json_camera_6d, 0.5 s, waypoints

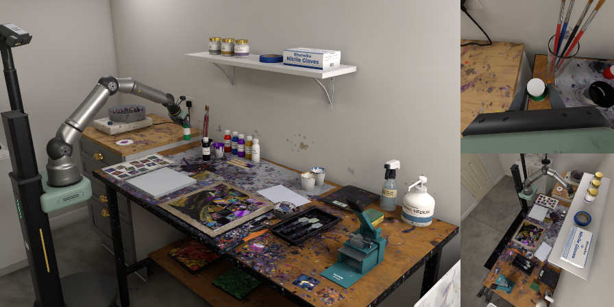R -260 -167 2505, 38 56 73, 80 19 -57, 41. Base. Camera 836, -2 -94 -35
{"arm": {"position": [-0.260, -0.167, 2.505], "rotation": [0.462, -0.802, 0.378, 0.801, 0.194, -0.566], "gripper": 0.041}, "base": [0.000, 0.000, 0.000]}

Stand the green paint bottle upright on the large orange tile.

{"arm": {"position": [-0.360, -0.193, 2.388], "rotation": [0.461, -0.803, 0.377, 0.801, 0.194, -0.567], "gripper": 0.031}, "base": [0.000, 0.000, 0.000]}
